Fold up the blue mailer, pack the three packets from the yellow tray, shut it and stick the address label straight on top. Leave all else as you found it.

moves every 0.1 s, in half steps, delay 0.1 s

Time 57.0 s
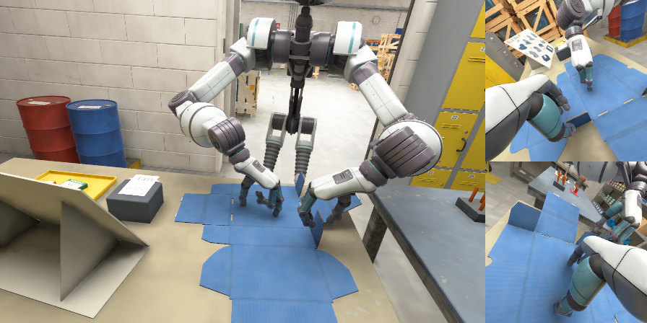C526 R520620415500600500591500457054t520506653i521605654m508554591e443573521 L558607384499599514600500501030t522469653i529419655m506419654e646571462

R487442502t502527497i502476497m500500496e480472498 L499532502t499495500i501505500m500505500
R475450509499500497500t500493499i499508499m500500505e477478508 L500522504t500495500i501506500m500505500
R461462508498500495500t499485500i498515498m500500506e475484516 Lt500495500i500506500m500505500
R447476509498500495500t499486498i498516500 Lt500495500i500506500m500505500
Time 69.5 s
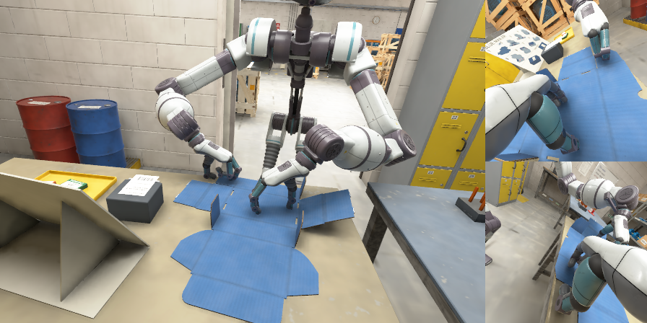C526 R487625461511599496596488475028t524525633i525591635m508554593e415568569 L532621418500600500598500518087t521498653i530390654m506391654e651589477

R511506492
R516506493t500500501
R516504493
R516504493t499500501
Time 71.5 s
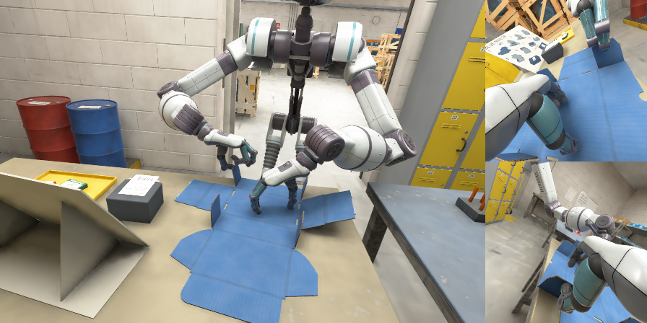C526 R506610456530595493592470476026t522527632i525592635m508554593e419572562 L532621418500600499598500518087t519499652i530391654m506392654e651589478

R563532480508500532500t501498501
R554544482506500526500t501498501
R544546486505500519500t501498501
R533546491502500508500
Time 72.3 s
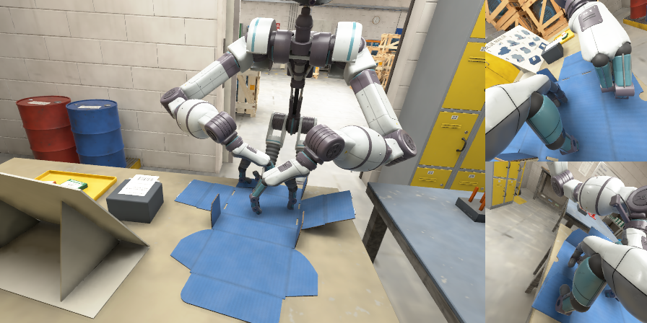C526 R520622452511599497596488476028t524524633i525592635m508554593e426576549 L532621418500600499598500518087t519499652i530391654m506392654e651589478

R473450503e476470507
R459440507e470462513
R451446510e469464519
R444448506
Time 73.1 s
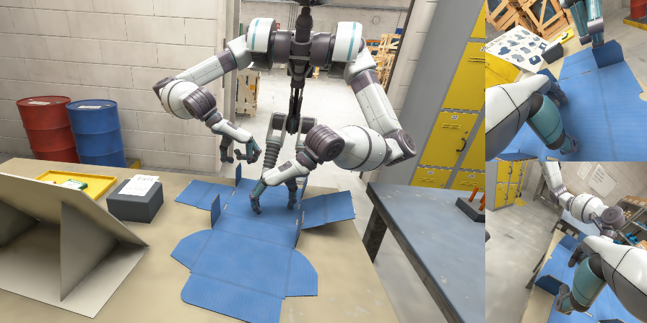C526 R497602452512599496596488475029t524524633i525592635m508554593e416563556 L532621418500600499598500518087t519499652i530391654m506392654e651589478

R397510459
R400532461e497492496
R406550464e500498496
R408564468e506506494
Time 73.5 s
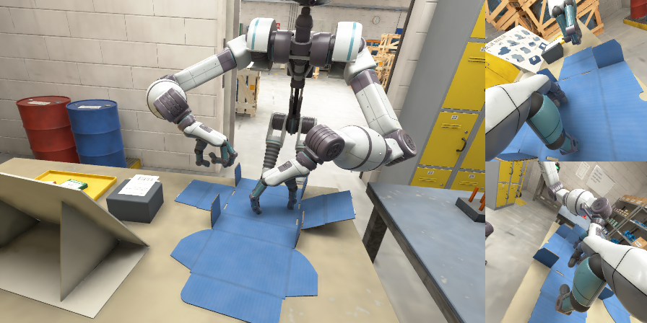C526 R477607445512599497596487476029t524524633i525592635m508554593e415562555 L532621418500600499598500518087t519499652i530391654m506392654e651589478

R412568470e510512490
R422568471e512512486
R437564477
R463556484
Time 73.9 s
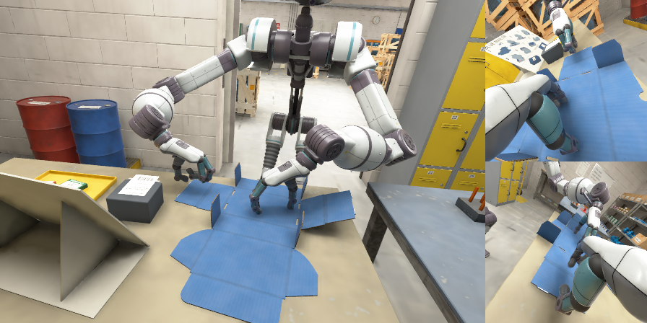C526 R461620440513599497596487476029t524524633i525592635m508554593e418565553 L532621418500600499598500518087t519499652i530391654m506392654e651589478

R485544490
R500528496
hold
hold
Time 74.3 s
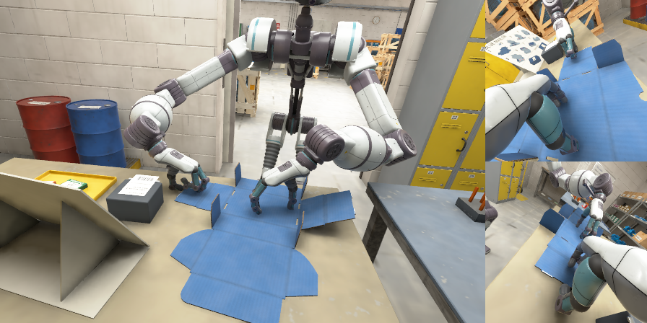C526 R460625439512599497596488476028t524524633i525592635m508554593e419566552 L532621418500600499598500518087t519499652i530391654m506392654e651589478

R506506497
R514506496
R518506496
R520506497
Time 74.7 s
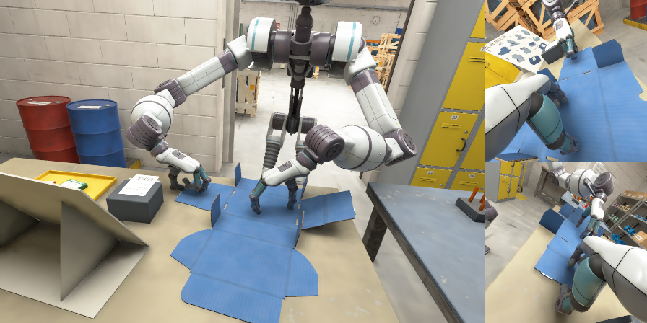C526 R462625439511599497596488476029t524524633i525592635m508554593e419567552 L532621418500600499598500518087t519499652i530391654m506392654e651589478

R521506495t500501500
R523506496
R523508496
R520506497500500496500t501504498
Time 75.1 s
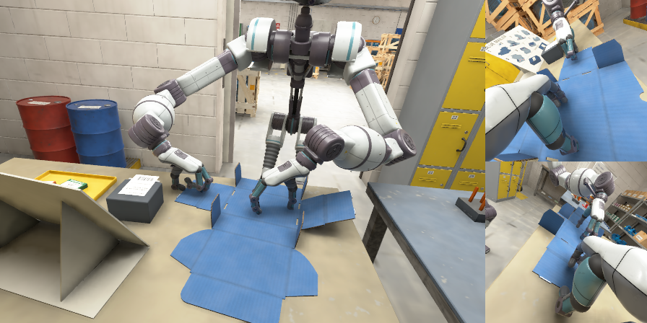C526 R463625439511599497596489475032t523521635i525592635m508554593e419567552 L532621418500600499598501518087t519500652i530393654m505393654e651589478

R514500496496502482500t501505498
R506492497492504468500t501506498
R502486496490502460500t500507497
R504480497488500459500t500507496e510526515
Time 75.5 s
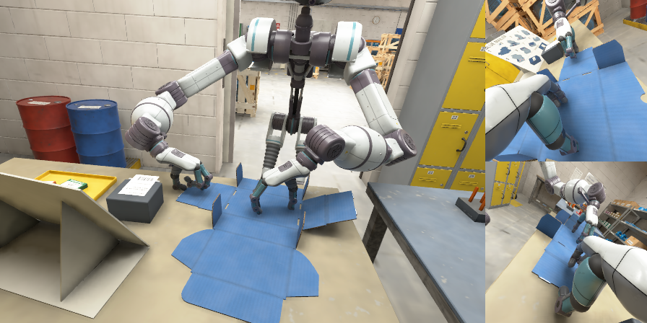C526 R463622439527596492593472475031t524522635i525592635m508554593e420570555 L532621418500600499598501518087t519500652i530393654m505393654e651589478

R506472497492500466500t500507496e506518510
R512460495496500475500t500507496e503508506
R520452493498500487500t500505498e499496502
R528444490500500500500
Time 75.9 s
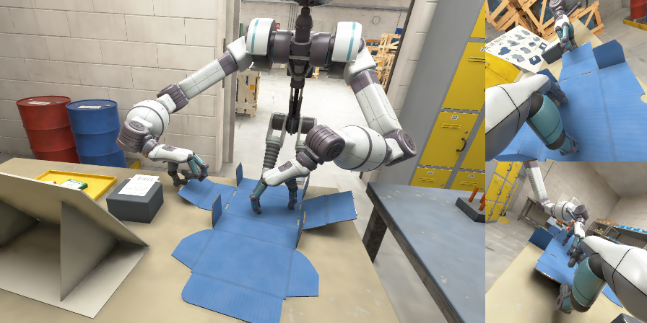C526 R465614438544589488586455477026t524527631i525592635m508554593e421572557 L532621418500600500598501518087t519500652i530393654m506392654e651589478

R536440488504500509500t500502500
R542438486506500515500t500501501
R553438483506500522500t500500502
R561440481508500527500t500499502
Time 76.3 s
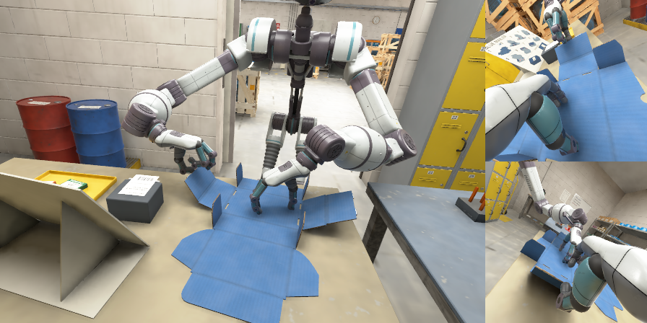C526 R472601436534594490590465475025t524528632i525592635m508554593e418566553 L532621418500600500598501518087t519500652i530393654m506392654e651589478

R574446477509500530500t500498501e498458446
R581454474510500528500e505462437
R586466472506500522500t501499501e515476435
R586480472504500514500t501499501e525490438
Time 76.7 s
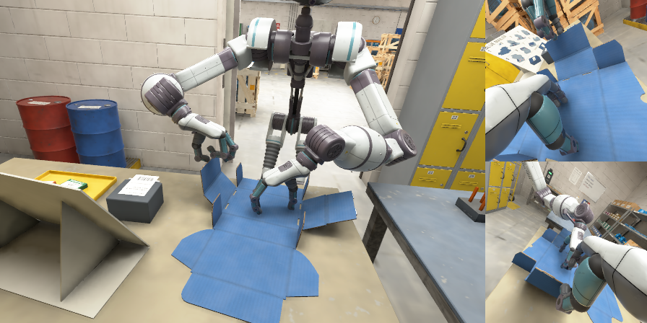C526 R488591432515599496595485474027t524526633i525592635m508554593e420558541 L532621418500600500598501518087t519500652i530393654m506392654e651589478

R586492472e530500446
R573498476t500499500
R511504492500500500500
R443506512
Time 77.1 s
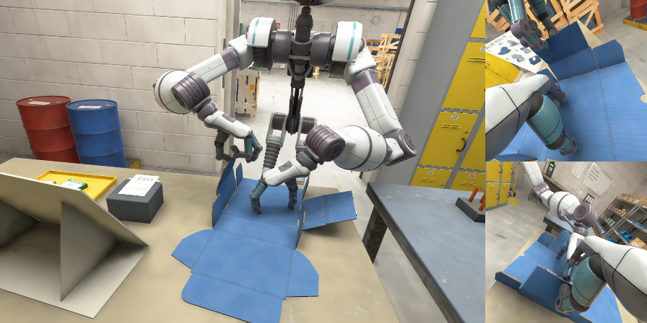C526 R501590429511599497596489474028t524525634i525592635m508554593e424559533 L533621418500600500598501518087t519499652i530392654m506392654e651589478

R408502522
R410496523
R429482518
R448472512
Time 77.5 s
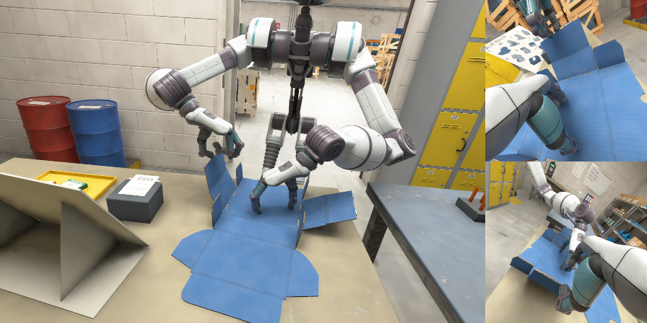C526 R483588434512599496596488474028t525524634i525592635m508554593e418556542 L532621418500600500598501518087t519500652i530393654m506392654e651589478

R470478504e486480508
hold
hold
R497502496
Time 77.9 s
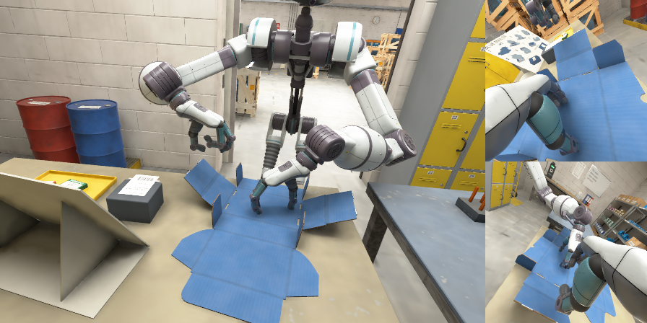C526 R480585434512599496596488474028t524524634i525592635m508554593e416554543 L532621418500600500598501518087t519500652i530393654m506392654e651589478

hold
hold
R497506496
R497506494
hold
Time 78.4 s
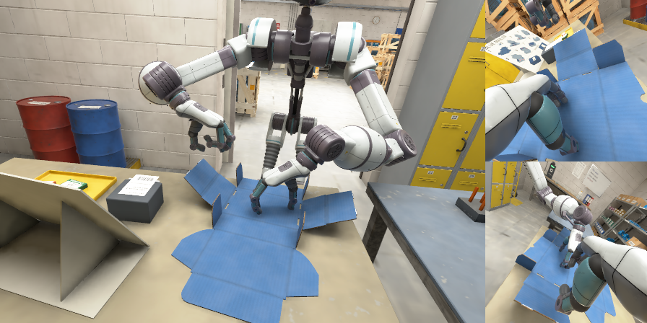C526 R480585434511599496596488474028t524524634i525592635m508554593e416554543 L532621418500600500598501518087t519500652i530393654m506392654e651589478

R496504495
hold
hold
Ri500501501
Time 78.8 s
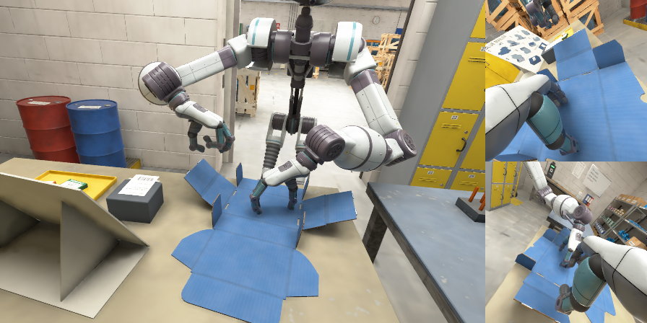C526 R479585434511599496596488474028t524524634i525592635m508554593e417554543 L532621418500600500598501518087t519500652i530393654m506392654e651589478

Rt500496507i500507510m500501509
Rt500484517i501520518m499507532
Rt499471518i503531516m497538554
Rt499468510i505527507m499564548
Rt498479502i502513501m502558527
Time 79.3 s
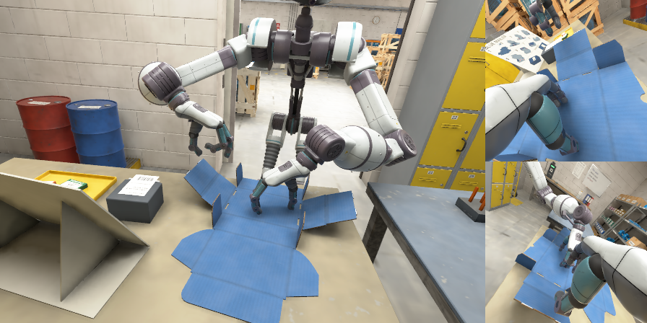C526 R479585434511599496596488474075t524502652i527621654m508574640e417554543 L532621418500600500598501518087t519500652i530393654m506392654e651589478

Rt498491499i503505499m499539506
Rt498497499m499519500
Ri501501500
hold
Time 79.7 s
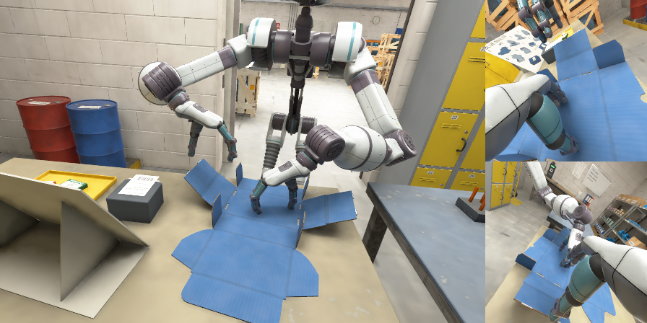C526 R479585434511599496596488474119t522487652i530629653m506628655e417554543 L532621418500600500598501518087t519500652i530393654m506392654e651589478

Rt500499500
R501504498t500502501i500497501m500498500
R504506505497500501500
R510508510494500503500t500504501i500499500
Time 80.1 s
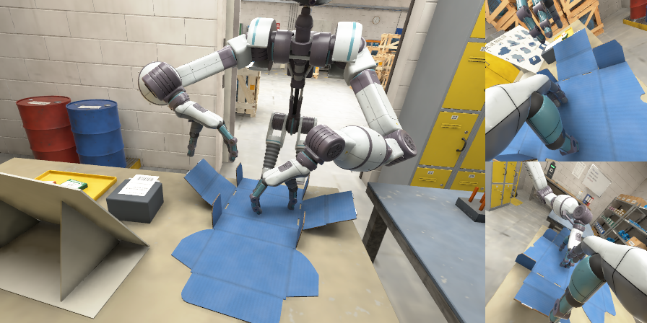C526 R480585434511599496596488474119t521487652i530628654m506629654e416554544 L532621418500600500598501518087t519500652i530393654m506392654e651589478

R515510515494500503500t500503501i500497500m500496500
R516512516494500503500t500506501i500496501m500497500
R515512515494500503500t500501500i500498500m500499500
R513510514493500505500t500503500i500496500m500497500
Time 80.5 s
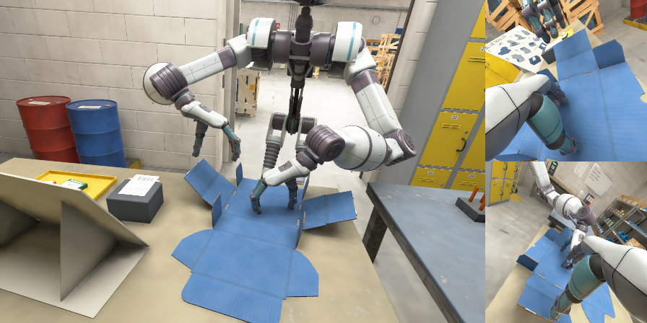C526 R483587438508599491596490474112t522493654i530624655m506625654e415555548 L532621418500600500598501518087t519500652i530393654m506392654e651589478

R513510514494502503500t500503500i500496500m500495500
R515512515494502503500t500505500i500495500
R515512515492500502500t500504500i500496500m500495500
R515510515492500502500i500498500m500498500
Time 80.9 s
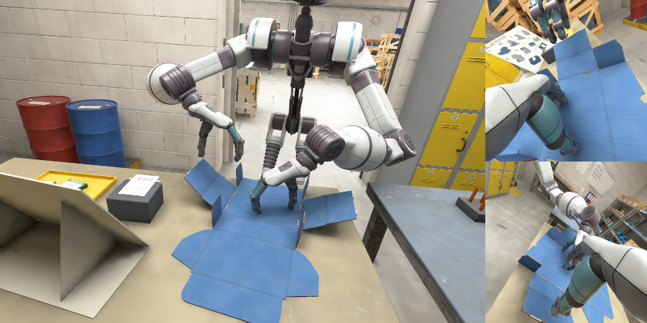C526 R486588441505599486596491474103t522497654i530619655m506621654e413556553 L532621418500600500598501518087t519500652i530393654m506392654e651589478

R514510517494500503500t500513501i500491501m500494500
R514510517494500503500t499502500i500498500m500497500
R513510514493500505500t500502499i500497499m500495500
R513512514493500505500t500501500i500500499m500498500
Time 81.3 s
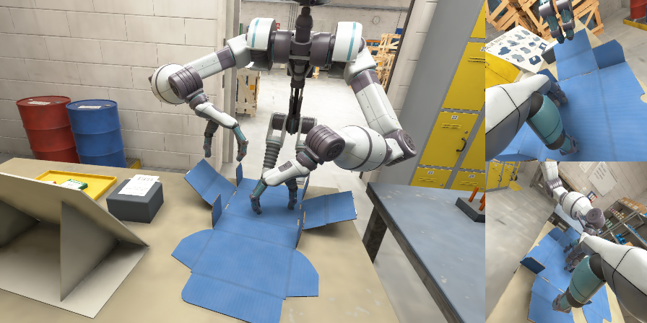C526 R489589445503598480596492474090t522504654i530613655m506616654e412556557 L532621418500600500598501518087t519500652i530393654m506392654e651589478

R515512515494500503500t500514500i500492500m500494500
R515512515494502503500t500501500i500498500m499498500e492496518
R513510514494502503500t500500499i500496500m499495500e492494518
R513510514494500503500t500500499i500496500m500495500
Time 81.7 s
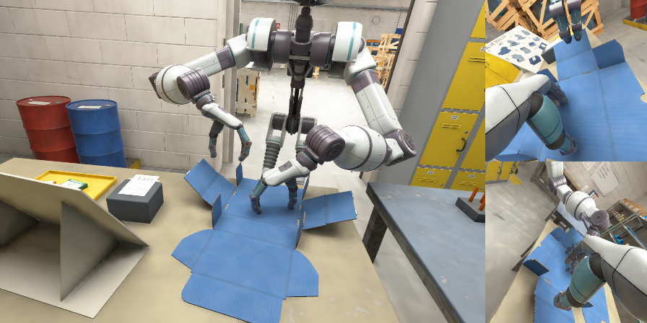C526 R492591448499597475596494474081t522509654i530609655m506611654e411555560 L532621418500600500598501518087t519500652i530393654m506392654e651589478

R515510515492500502500i500495500m500495500
R515512515492500502500t500505500i500495500m500495500
R515512515494500503500t500504500i500496500m500495500
R513512514493500505500t500504500m500499500
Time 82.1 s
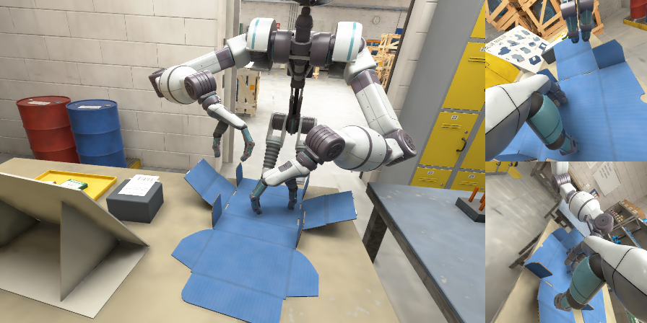C526 R495593452497595470596495474072t522512653i530603654m506605654e410556564 L532621418500600500598501518087t519500652i530392654m506392654e651589478

R513512514493502505500t500514499i500491499m500496499
R515512515494502503500t500502500i500497500m500497500
R516510516494500503500t500502500i500497500m500495500
R515510515494500503500t500501501i500498501m500496501
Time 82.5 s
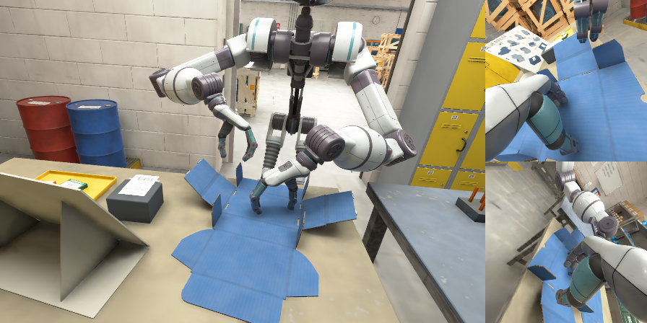C526 R498595455493593465596497473059t522519653i529597654m506601654e409556567 L532621418500600500598501518087t519500652i530393654m506392654e651589478

R515512515494500503500i500496500m500495500
R514512517493500505500t500504500i500495500m500495500
R514512517493500505500t500504500i500496500m500495500
R513510514494500503500t500504500i500496500m500495500
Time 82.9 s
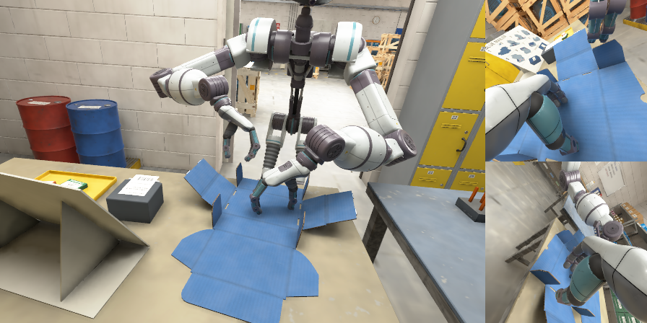C526 R501596459490591460596499473052t522522653i529593654m506595654e409557570 L532621418500600500598501518087t519500652i530393654m506392654e651589478

R512514511494500503500t500504500i500496500m500495500
R512514511494500503500t500504500i500495500m500495500
R509520509495500502500t500504500m500495500
R506524506497502501500t499504500i500496500m500495500
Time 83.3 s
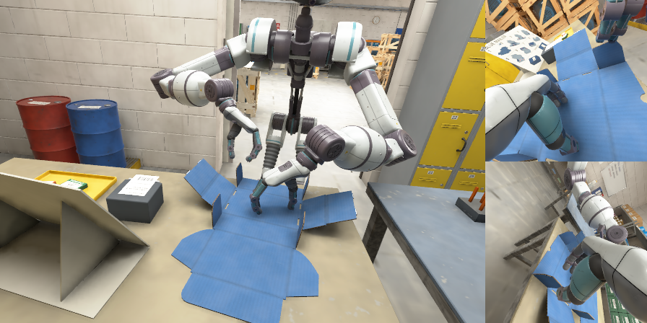C526 R504598462488589456596500473041t522527653i529587655m506589654e409559573 L532621418500600500598501518087t519500652i530392654m506392654e651589478

R504532502t499505500i500496500m500495500
R501534498499500502500t500505500i500495500m500495500
R496538498t500505500m500496500
R498538499t501506498i500496499m500498499
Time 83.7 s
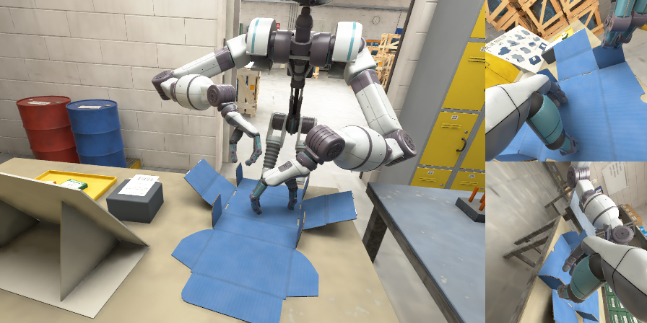C526 R504604463487588455596500472030t521532654i529582655m506582654e410561574 L532621418500600500598501518087t519500652i530392654m506392654e651589478

R499538497t501516496i500490497m500495498
R499536497t500502500i501498500m500497500
R497524496t499499501i501500501
R497510496t500503499i500498500m500499500
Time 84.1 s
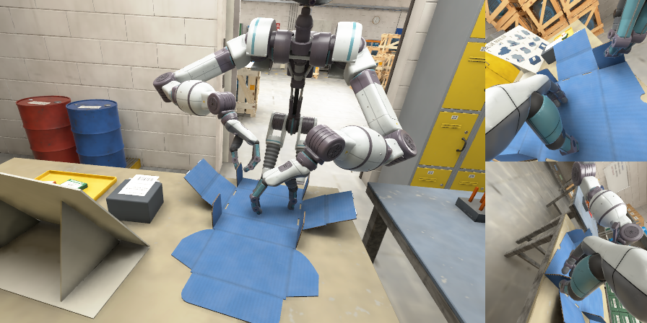C526 R504612463487588455596501472016t522541652i530576653m506578654e411564575 L532621418500600500598501518087t519500652i530393654m506392654e651589478

Rt500498501i500501501m500500501
Rt500501500i500499500m500499500
Rt501509498i500494498m500496499
Rt500500501i500498500m500498500
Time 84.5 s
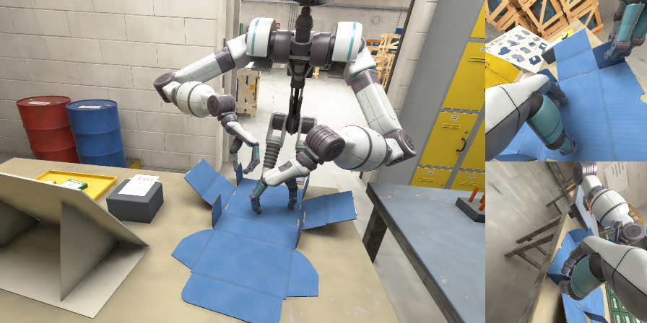C526 R504612463487588455596500473017t522540652i530576654m506577654e411564575 L532621418500600500598501518087t519500652i530392654m506392654e651589478

Rt499501501i500498501m500496500
Rt499499502m500497501
Rt500503500i500496500m500496500
Rt500504500i500495500m500496500
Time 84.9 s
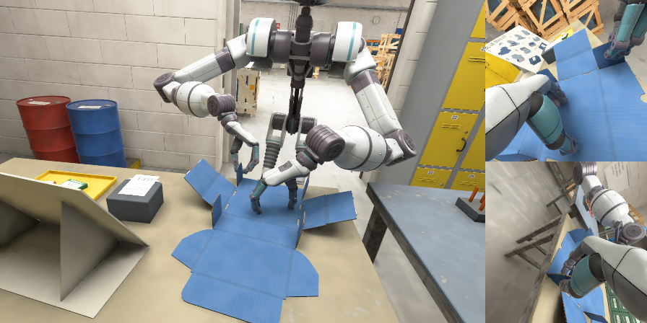C526 R504612463487588455596500473010t521543653i530573655m506573654e411564575 L532621418500600500598501518087t519500652i530392654m506392654e651589478

Rt500505500i500495500m500495500
Ri500495500m500495500
Rt500504500i500495500m500495500
Rt501508497i500495498m500498499
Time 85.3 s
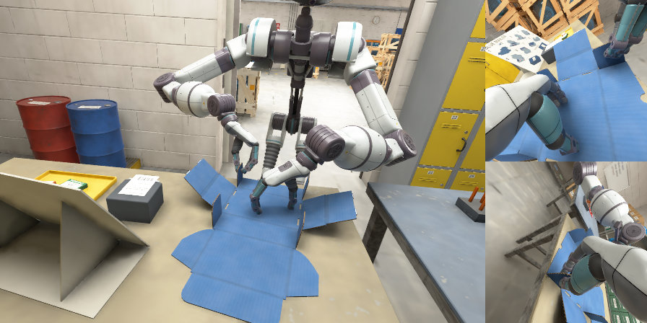C526 R504612463487588455596500473001t521547654i530568655m506568655e411564575 L532621418500600500598501518087t519500652i530392654m506392654e651589478

Rt502520492i499488494m500495497
Rt504531486i499481491m501492495
Rt504530486i499480491m501491495
Rt504530487m501490495
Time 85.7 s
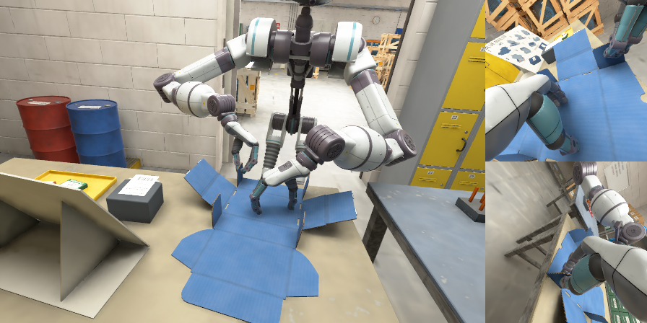C526 R504612462487588455596500473000t522549652i531567654m506567654e411564575 L532621418500600500598501518087t519500652i530392654m506392654e651589478

hold
R497500496504500497500
R496494486516500495500
R491486475530500491500
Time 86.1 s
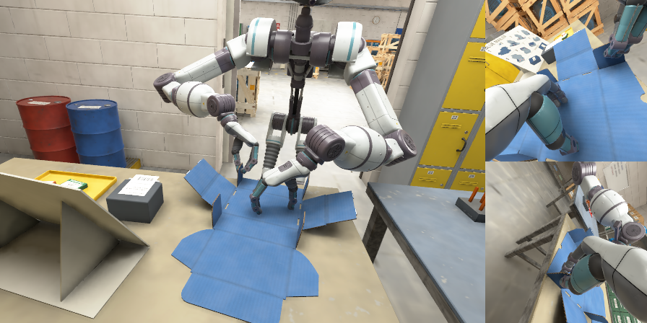C526 R504612462488590458596500472000t522550653i531567654m506567654e412564573 L532621418500600499598501518087t519500652i530392654m506392654e651589478

R491482467538500489500e505486432
R487484465539500487500
R488486464538500489500
R487488461540500490500
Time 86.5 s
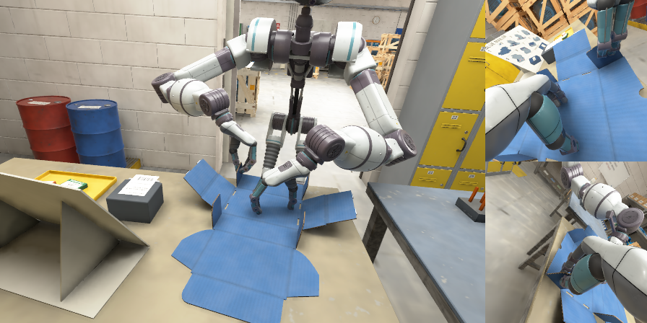C526 R503608457495598483596500473000t522550653i531566654m506567654e414562560 L532621418500600499598500518087t519499652i530392654m505392654e651589478

R488490459541500488500
R488492459539500487500
R488496459538500489500
R487500457540500490500
